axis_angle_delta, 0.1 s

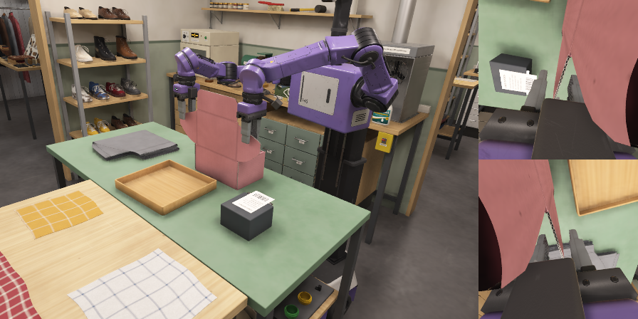R 619 -225 222, 1 0 -100, 98 18 1, 36. L 555 103 221, 0 0 -100, -98 -20 0, 36. Base. Camera 1216 920 607, -55 -73 -41, -81 59 5

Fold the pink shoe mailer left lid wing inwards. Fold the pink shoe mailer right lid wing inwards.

right position: 0.0 0.0 0.0; gripper: 0.0
left position: 0.0 0.0 0.0; gripper: 0.0
base: 0.0 0.0 0.0
